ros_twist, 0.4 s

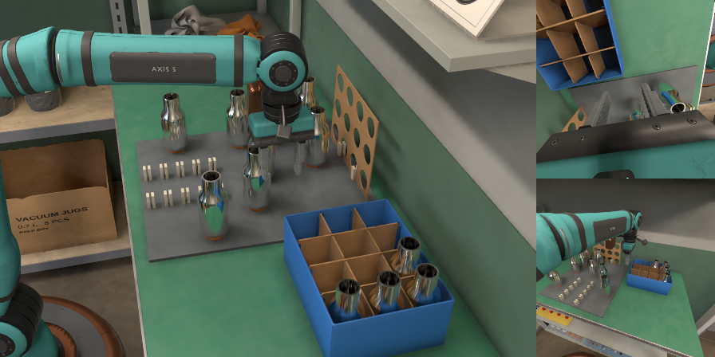R 659 -129 233, 1 -1 -100, -100 -1 -1, 54. Base. Camera 389 -1082 937, 20 78 -59, 97 -25 0

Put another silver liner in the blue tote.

twist: {linear: {x: -0.183, y: 0.173, z: -0.033}, angular: {x: 0.01, y: 0.01, z: 0.00}}
gripper: {position: 0.054}
cmd_vel: {linear: {x: 0.000, y: 0.000}, angular: {z: 0.000}}
